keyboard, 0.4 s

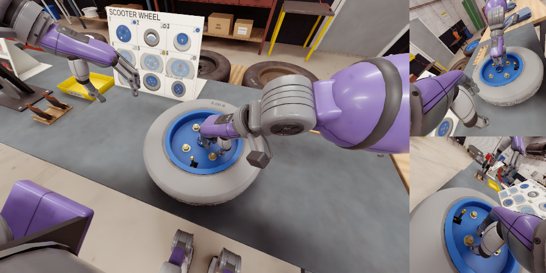R 24 335 195, 0 100 0, -85 0 53, 11, tips 16 28 124, 15 65 126, 6 44 74, -10 40 66. L -214 212 279, 0 100 0, -93 0 -36, 60, tips 15 -9 124, 21 -85 125, 4 -84 125, -12 -85 122. Base. Head 19 55. Camera 409, 0 81 58, 100 0 0

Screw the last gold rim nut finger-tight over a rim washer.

R> a1 r1 s17 x1
